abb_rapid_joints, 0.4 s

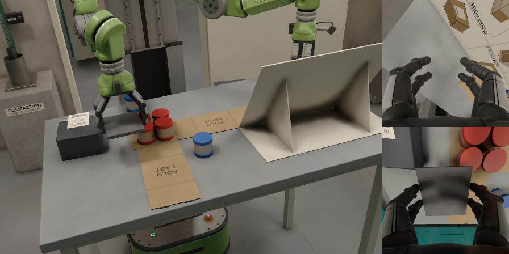R joints -3 -30 54 86 124 142 38, 402 -181 121, 1 -1 -100, 1 100 -1, 98, tips 18 -59 149, 18 55 149, -18 55 149, -18 -57 148. L joints 41 -32 68 74 125 141 -137, 336 417 141, 0 0 -100, 75 -67 0, 57, tips 19 36 146, 18 -36 146, -18 -37 146, -18 37 146. Torso joints 847. Base. Camera 1331 -252 635, -82 23 -52, 31 95 -8
T_ROB_R: MoveAbsJ [-3.2,-29.6,54.2,86.0,124.3,141.8,38.2], vmax, fine, tool0;
T_ROB_R: g_MoveTo 97.5;
T_ROB_R: Set_thumb [18.1,-58.5,149.3];
T_ROB_R: Set_index [18.4,55.0,149.1];
T_ROB_R: Set_middle [-18.4,55.1,148.8];
T_ROB_R: Set_ring [-18.4,-56.5,148.1];
T_ROB_L: MoveAbsJ [40.6,-32.3,67.6,74.2,125.3,140.9,-137.0], vmax, fine, tool0;
T_ROB_L: g_MoveTo 56.8;
T_ROB_L: Set_thumb [18.7,36.3,146.1];
T_ROB_L: Set_index [18.4,-36.5,146.4];
T_ROB_L: Set_middle [-18.4,-36.9,146.3];
T_ROB_L: Set_ring [-18.4,36.8,146.1];
Set_torso [847.5];
Set_base [0.0,0.0,0.0];

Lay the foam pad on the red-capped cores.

T_ROB_R: MoveAbsJ [-19.4,-37.3,50.2,98.2,123.0,144.0,55.6], vmax, fine, tool0;
T_ROB_R: g_MoveTo 81.4;
T_ROB_R: Set_thumb [18.1,-58.0,149.4];
T_ROB_R: Set_index [18.4,48.9,149.6];
T_ROB_R: Set_middle [-18.4,49.1,149.8];
T_ROB_R: Set_ring [-18.4,-47.9,149.6];
T_ROB_L: MoveAbsJ [40.5,-32.3,67.5,74.2,125.4,140.9,-136.9], vmax, fine, tool0;
T_ROB_L: g_MoveTo 56.7;
T_ROB_L: Set_thumb [18.7,36.7,146.1];
T_ROB_L: Set_index [18.4,-36.7,146.4];
T_ROB_L: Set_middle [-18.4,-37.7,146.2];
T_ROB_L: Set_ring [-18.4,37.8,146.1];
Set_base [0.1,0.0,0.0];
